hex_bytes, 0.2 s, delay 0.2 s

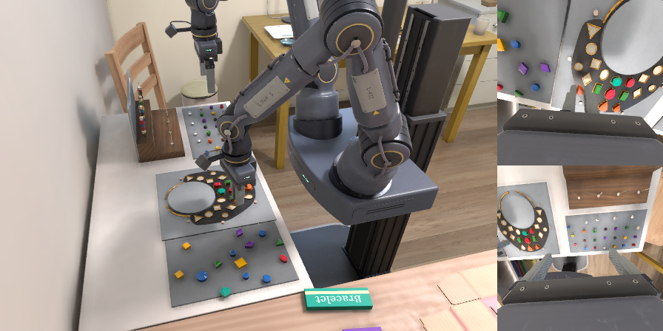R -117 463 1013, 0 100 0, -26 0 97, 110. L -26 648 714, 1 100 0, -43 0 90, 14. Camera 1497, 0 61 79, 100 0 0

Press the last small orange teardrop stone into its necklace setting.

80080080080080080000078B89B86B80980A989FFF
